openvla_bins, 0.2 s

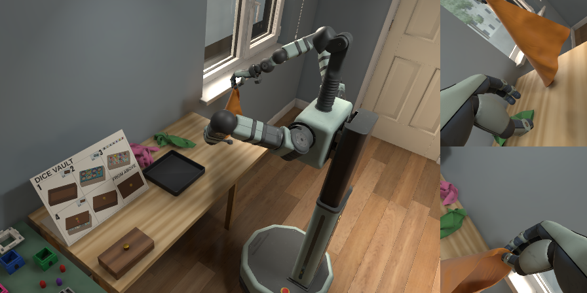R 75 -297 1781, -32 69 65, -88 -47 6, 0, tips 14 36 103, 17 48 105, 3 46 105, -11 43 102. L -44 -35 1719, -10 52 85, 7 85 -52, 36, tips 12 -15 105, 20 -64 105, 5 -64 105, -9 -34 56. Base. Camera 1194, 8 -78 -62

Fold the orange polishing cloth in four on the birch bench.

126 127 128 126 137 133 0 128 128 128 128 128 128 128 128 128 128 128 128 133 126 128 131 124 110 125 128 128 128 128 128 128 128 128 128 128 128 128 128 128 128
